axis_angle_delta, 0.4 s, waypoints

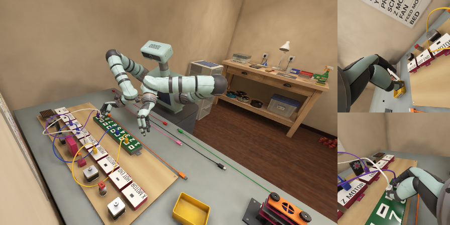R 586 -41 64, 71 7 -70, 4 -100 -6, 4, tips 13 27 104, 13 51 105, 6 37 53. L 584 330 179, 9 42 -90, -87 -40 -28, 18, tips 13 -18 104, 13 -60 106, 6 -37 62. Base. Camera 911 686 565, -68 -53 -51, -67 74 12

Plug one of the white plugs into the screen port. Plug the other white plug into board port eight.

right position: 0.0 0.0 -0.7; rotation: -0.72 0.21 -0.67 2.6; gripper: 0.0; thumb: 0.1 1.5 -0.5; index: 0.2 -1.4 -0.5; middle: 0.0 0.0 0.0
left position: 0.0 0.0 0.0; thumb: 0.0 0.1 0.0; index: -0.1 0.0 0.0; middle: 0.0 0.0 -0.1
base: 0.0 0.0 0.0
